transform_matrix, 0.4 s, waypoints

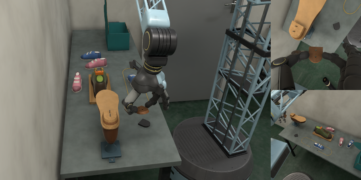R 691 370 239, 11 -13 -98, -95 -31 -7, 37, tips 0 -32 158, 30 95 176, 0 29 160, -30 97 175. Camera 965 1056 818, -28 -78 -56, -95 32 4
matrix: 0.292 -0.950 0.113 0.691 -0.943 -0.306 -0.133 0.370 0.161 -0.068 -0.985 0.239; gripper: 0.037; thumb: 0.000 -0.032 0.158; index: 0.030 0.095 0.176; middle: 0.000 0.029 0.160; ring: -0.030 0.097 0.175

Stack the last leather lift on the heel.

matrix: -0.033 -0.998 -0.051 0.743 -0.942 0.048 -0.333 0.365 0.335 0.038 -0.942 0.247; gripper: 0.023; thumb: 0.000 -0.025 0.155; middle: 0.000 0.018 0.156; ring: -0.030 0.095 0.176
